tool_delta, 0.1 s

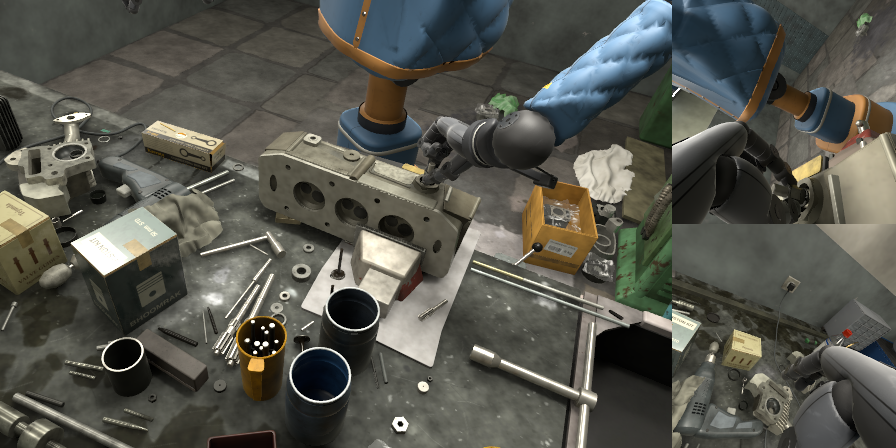R -236 280 801, 0 100 0, -87 0 -49, 96, tips 17 -13 122, 29 106 123, 6 107 125, -18 107 121. L 197 465 649, -41 89 19, -1 20 -98, 1, tips 17 -35 123, 25 -59 125, 6 -44 69, -13 -40 61. Camera 647, 6 68 73, 100 -9 0

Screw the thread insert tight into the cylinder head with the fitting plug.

R500500500 L499500500512506526499t504467484i497535479m500500498r500500498
